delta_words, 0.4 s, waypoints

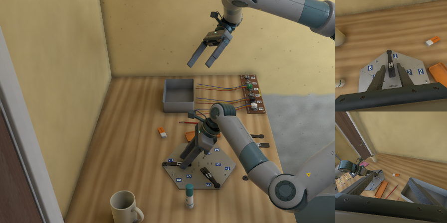R 94 768 1399, -60 49 -64, -49 40 77, 128. L 11 983 1047, -53 85 4, 6 -1 100, 42. Camera 1008, -3 58 81, 100 5 0

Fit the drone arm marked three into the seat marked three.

R right 0 tipaway 0 L right 15 up 40 near 7 tipnear 2 cw 17 tipright 3
